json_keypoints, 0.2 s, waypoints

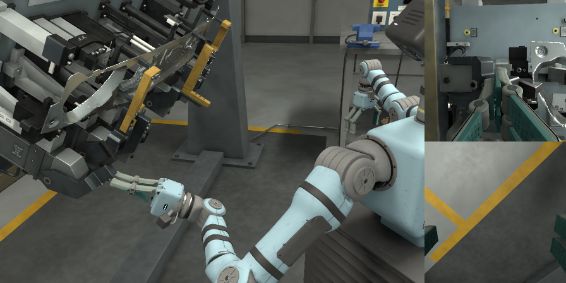R 522 -386 753, 0 0 -100, 0 100 0, 120. L 376 576 907, 44 79 43, -32 -31 90, 0. Camera -425 730 1373, 81 -41 -43, -47 -88 -5
{"right": {"points": [521.9, -386.2, 872.9, 521.7, -456.4, 753.0, 521.7, -316.5, 752.8]}, "left": {"points": [322.8, 481.0, 856.0, 372.3, 572.7, 916.4, 378.7, 578.9, 898.4]}}

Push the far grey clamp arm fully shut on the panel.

{"right": {"points": [520.9, -387.6, 872.8, 520.8, -457.6, 752.9, 520.9, -317.6, 752.8]}, "left": {"points": [324.7, 483.7, 866.1, 373.2, 574.5, 928.6, 379.9, 581.0, 910.8]}}
